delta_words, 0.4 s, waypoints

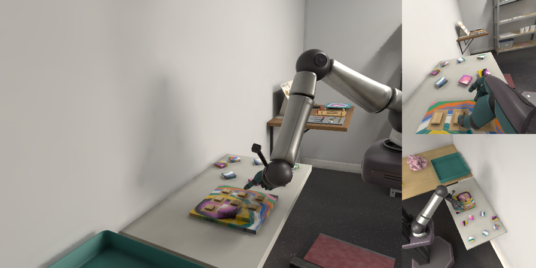R 167 461 948, -54 65 53, 70 0 71, 40, tips 15 9 125, 15 84 125, 6 44 74, -10 41 66, -21 39 59. Camera 524, -2 26 96, 100 6 0

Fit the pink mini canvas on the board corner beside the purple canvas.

R right 41 down 14 away 128 tipnear 5 cw 12 tipright 4 close 1t500500500i500501500m500500500r500500500l500500500
